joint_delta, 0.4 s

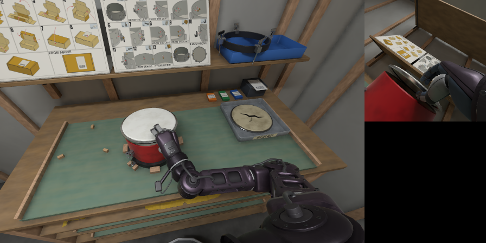R joints 27 45 -69 134 -55 -68 85, 460 -70 187, 87 12 -47, 47 7 88, 24, tips 13 20 104, 20 57 105, 5 57 105, -8 35 51, -18 34 47. Torso joints 720. Base. Head -22 46. Camera 125 -32 592, 65 -26 -72, -37 -93 0

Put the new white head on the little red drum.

R504506504521538489478503t500499500i500501501m500502500r500498504l500499502 B500500500 E501500
